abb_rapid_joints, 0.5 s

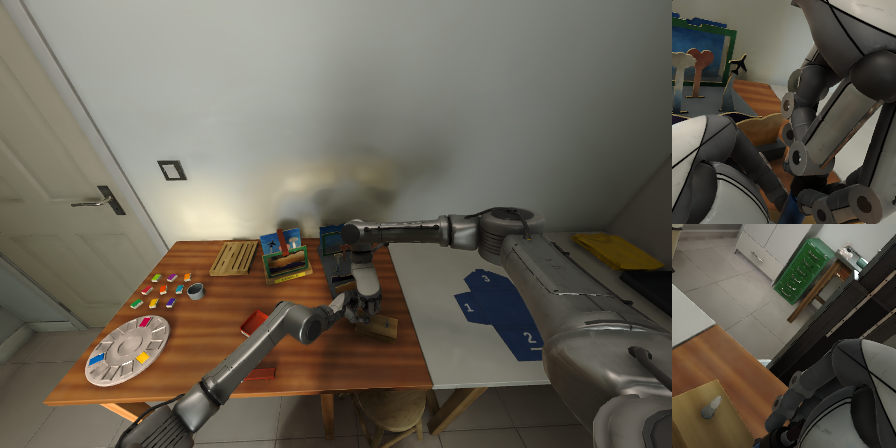R joints 68 47 -78 97 112 -93 -117, 523 -195 120, 0 1 -100, -100 3 0, 15, tips 16 34 134, 26 66 135, 7 65 136, -11 46 60. L joints 28 12 -45 83 -134 35 -136, 523 -191 72, -20 -76 -62, -97 25 0, 3, tips 16 -37 133, 17 -65 135, 7 -48 67, -11 -47 60. Torso joints 792. Base. Camera 143 -18 726, 79 -16 -59, -19 -98 0
T_ROB_R: MoveAbsJ [67.9,47.0,-78.3,97.2,111.9,-92.9,-117.5], vmax, fine, tool0;
T_ROB_R: g_MoveTo 15.0;
T_ROB_R: Set_thumb [15.9,34.5,134.0];
T_ROB_R: Set_index [26.0,66.1,135.5];
T_ROB_R: Set_middle [7.1,65.3,135.6];
T_ROB_R: Set_ring [-11.1,46.2,60.2];
T_ROB_L: MoveAbsJ [28.2,12.4,-44.8,83.4,-134.1,34.9,-135.6], vmax, fine, tool0;
T_ROB_L: g_MoveTo 3.1;
T_ROB_L: Set_thumb [16.4,-37.3,133.3];
T_ROB_L: Set_index [17.4,-64.7,134.8];
T_ROB_L: Set_middle [7.3,-48.4,67.3];
T_ROB_L: Set_ring [-10.7,-46.8,60.3];
Set_torso [791.6];
Set_base [0.0,0.0,0.0];

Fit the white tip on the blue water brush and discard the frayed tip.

T_ROB_R: MoveAbsJ [64.6,52.5,-75.2,98.7,115.9,-80.6,-98.7], vmax, fine, tool0;
T_ROB_R: g_MoveTo 23.1;
T_ROB_R: Set_thumb [14.7,29.3,134.0];
T_ROB_R: Set_index [26.3,71.2,135.5];
T_ROB_R: Set_middle [6.9,71.0,135.9];
T_ROB_R: Set_ring [-11.1,46.0,60.0];
T_ROB_L: MoveAbsJ [28.1,12.5,-44.9,83.3,-133.9,34.7,-135.8], vmax, fine, tool0;
T_ROB_L: g_MoveTo 0.0;
T_ROB_L: Set_thumb [17.5,-75.4,114.3];
T_ROB_L: Set_index [25.8,-23.0,110.0];
T_ROB_L: Set_middle [7.2,-48.4,67.3];
T_ROB_L: Set_ring [-10.7,-46.9,60.3];
Set_torso [792.7];
Set_base [0.1,0.1,0.0];
